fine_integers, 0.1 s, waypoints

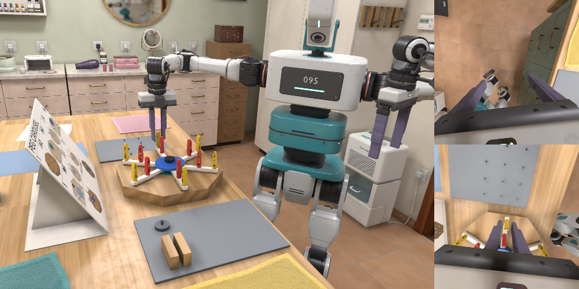R 318 -496 983, 0 0 -100, -73 68 0, 26. L 364 248 1107, 0 0 -100, 89 -45 0, 115. Base. Camera 1314 146 1442, -86 -35 -38, -39 92 5
31827,-49641,98266,-12509,28804,30,2575,36412,24820,110736,26724,16504,77,11490,0,0,0

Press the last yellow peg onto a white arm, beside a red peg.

31829,-49636,100266,-12554,28762,4,2575,36342,24911,110742,26846,16368,9,11490,0,-2,-2
